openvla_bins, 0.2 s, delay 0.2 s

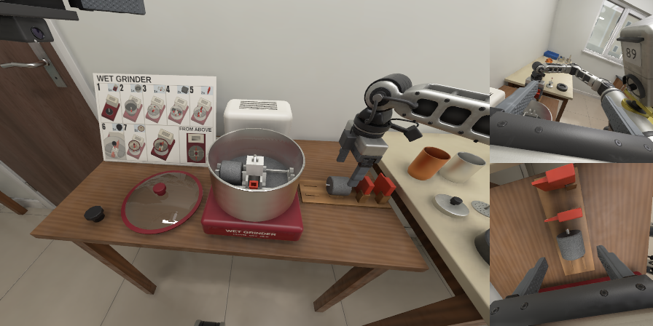R 278 17 492, 0 74 67, -9 67 -74, 85. L -141 -158 169, 99 13 -4, -10 58 -81, 110. Base. Head 4 42. Camera 447, 0 -74 -67

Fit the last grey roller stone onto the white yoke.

128 131 132 128 128 128 198 128 128 128 128 128 128 255 128 128 128 128 128
